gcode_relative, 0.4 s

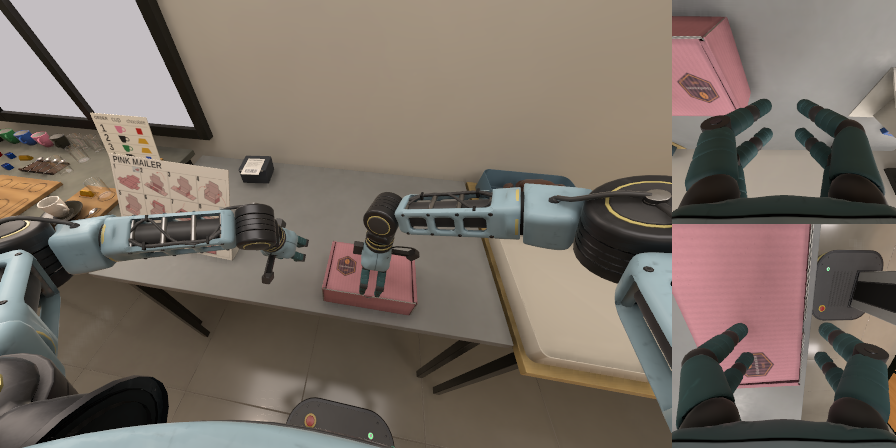R 443 -19 935, -5 0 -100, -100 -1 5, 73, tips 19 -45 131, 19 44 131, -19 44 131, -19 -44 131. L 458 201 971, 42 0 -91, -1 100 -1, 25, tips 18 21 131, 19 -21 131, -19 -21 131, -19 21 131. Base. Camera 131 16 1482, 65 12 -75, 19 -98 0

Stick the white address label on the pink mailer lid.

T1 G91 G1 X-0.7 Y0.7 Z17.6 A0.0 B0.0 C0.0 S76.1
T2 G91 G1 X0.0 Y0.0 Z0.0 A0.0 B0.0 C0.0 S25.4
